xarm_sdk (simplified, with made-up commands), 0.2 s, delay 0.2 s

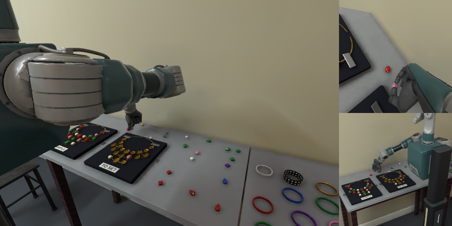R 559 155 33, -13 -5 -99, 91 39 -14, 4, tips 19 32 107, 18 59 108, 6 44 69, -10 41 61, -21 40 56. Base. Camera -107 -435 491, 82 43 -39, 45 -89 -3
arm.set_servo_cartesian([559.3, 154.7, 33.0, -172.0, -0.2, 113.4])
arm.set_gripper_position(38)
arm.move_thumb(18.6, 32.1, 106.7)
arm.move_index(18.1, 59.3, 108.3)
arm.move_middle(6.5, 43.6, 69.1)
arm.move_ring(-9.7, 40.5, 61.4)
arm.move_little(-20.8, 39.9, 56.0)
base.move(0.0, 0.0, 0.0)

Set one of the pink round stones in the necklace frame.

arm.set_servo_cartesian([486.1, 138.2, 45.5, -172.2, -0.1, 143.2])
arm.set_gripper_position(0)
arm.move_thumb(18.5, 37.2, 103.3)
arm.move_index(19.2, 52.5, 104.6)
arm.move_middle(6.5, 43.6, 64.3)
arm.move_ring(-9.6, 41.4, 57.0)
arm.move_little(-21.1, 40.9, 52.6)
base.move(0.0, -0.1, 0.0)
